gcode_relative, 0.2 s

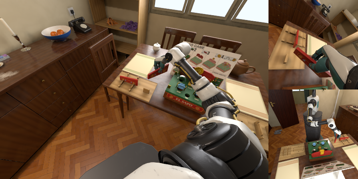R 496 -493 197, 1 -4 -100, 99 16 0, 7, tips 16 36 125, 20 59 126, 4 57 125, -13 53 122, -27 54 110. Base. Head -30 48. Camera 76 -45 684, 55 -33 -77, -50 -87 1

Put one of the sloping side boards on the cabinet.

G91 G1 X-16.7 Y-29.4 Z1.4 A-0.2 B0.2 C7.8 S0.0
